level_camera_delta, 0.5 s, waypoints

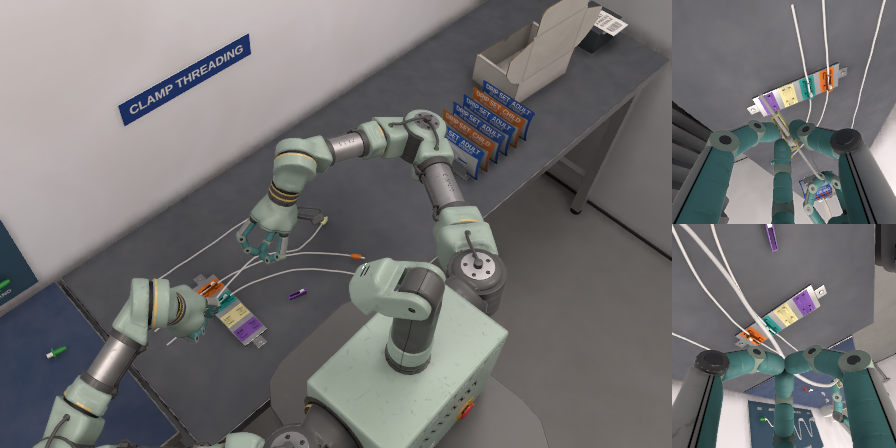R -140 1214 808, -33 89 -32, -28 -41 -87, 2, tips 0 -8 132, 8 5 133, -8 5 133. L -243 1216 666, 20 90 39, -82 -7 57, 10, tips 0 14 147, 9 -8 145, -10 -8 146. Base. Camera 1368, 1 81 59, 100 -2 0

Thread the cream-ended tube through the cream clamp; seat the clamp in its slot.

R498547500504500495498t500501499i499500499m501500499 L528541538500501499490t500495497i498504498m502503499 B500500500
